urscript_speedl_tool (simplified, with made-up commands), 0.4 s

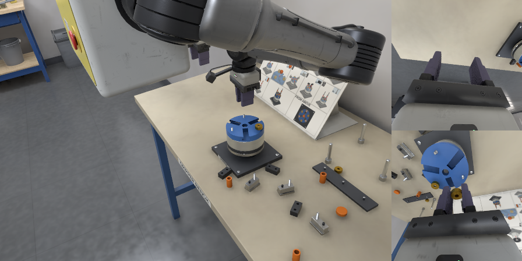R 96 503 856, 0 100 -1, -34 1 94, 22. L -37 469 1132, 0 100 0, 41 0 -91, 60. Base. Camera 698, -7 58 82, 99 11 0

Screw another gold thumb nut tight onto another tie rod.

right: speedl(in_tool([-0.007, 0.034, 0.090, -0.01, 0.00, -0.18]), a=5)
right: rq_move(255)
left: speedl(in_tool([0.000, 0.000, 0.000, 0.00, 0.00, 0.00]), a=5)
left: rq_move(91)
set_base([0.000, 0.000, 0.000])
